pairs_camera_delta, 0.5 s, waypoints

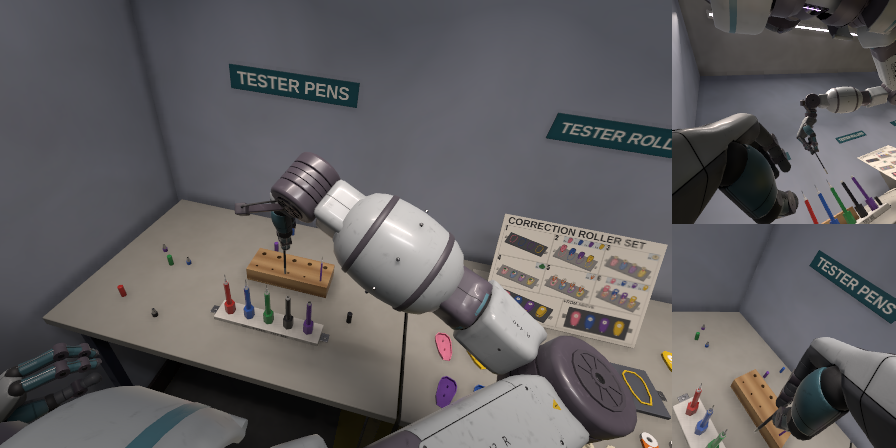R -115 30 723, -11 73 67, -21 -68 71, 0, tips 21 43 154, 25 64 155, 9 55 86. L -470 280 616, 71 -12 69, -28 86 43, 30, tips 22 -33 154, 30 -83 155, 6 -84 154. Base. Camera 1598, 8 -80 -60

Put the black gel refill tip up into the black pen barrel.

R: position x=+8 y=+47 z=-1 rotation rx=-0.7 ry=-0.1 rz=-0.1 grip=+1 thumb thumb_x=+1 thumb_y=+7 thumb_z=-2 index index_x=+0 index_y=-1 index_z=-1 middle middle_x=+0 middle_y=+0 middle_z=+0 | L: position x=+0 y=+0 z=+1 rotation rx=+0.0 ry=-0.1 rz=+0.0 grip=+1 thumb thumb_x=+0 thumb_y=+0 thumb_z=+0 index index_x=+0 index_y=+0 index_z=+0 middle middle_x=+0 middle_y=+0 middle_z=+0 | base forward=+0 left=+0 turn_left=+0.0
